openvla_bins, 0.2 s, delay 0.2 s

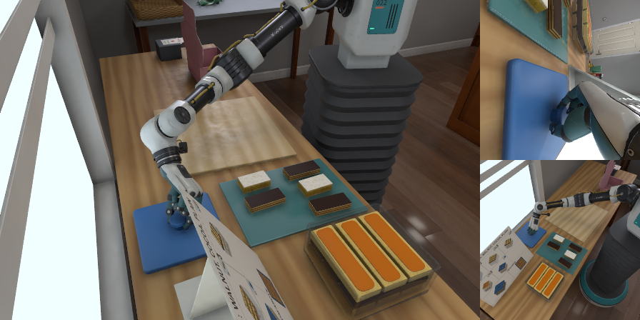R -145 148 832, -24 97 5, 91 25 -33, 16, tips 15 24 125, 15 66 126, 7 44 74, -10 40 66, -22 39 60. Base. Camera 647, -1 -80 -60

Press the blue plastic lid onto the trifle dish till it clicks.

128 118 120 128 128 128 0 128 125 128 128 131 129 128 128 127 128 128 127 128 128 127 128 128 128
